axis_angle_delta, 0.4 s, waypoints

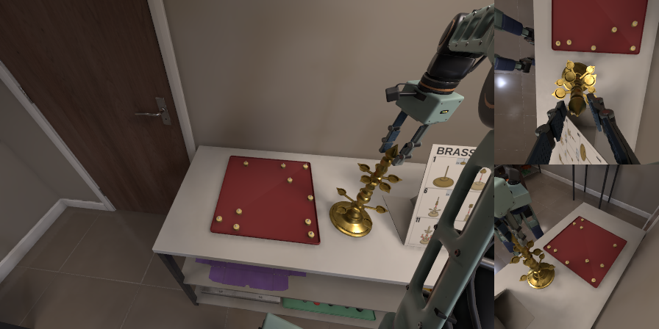R 553 -40 346, 0 0 -100, 84 55 0, 43. Camera -4 166 727, 66 27 -70, 38 -93 0

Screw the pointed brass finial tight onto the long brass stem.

position: 0.0 0.0 0.0; rotation: 0.00 0.00 1.00 48.5
